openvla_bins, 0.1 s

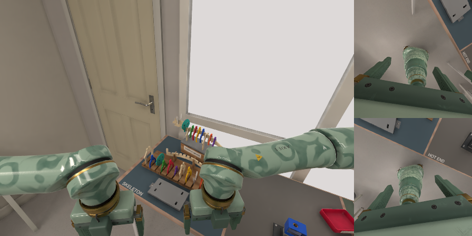R 86 278 410, -1 87 49, 100 -4 9, 110. L -147 271 377, 0 87 50, 99 -5 9, 110. Base. Head -6 30. Camera 675, 0 -87 -50

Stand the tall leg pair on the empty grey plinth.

128 128 128 128 128 128 255 128 128 128 128 128 128 255 137 142 124 128 128
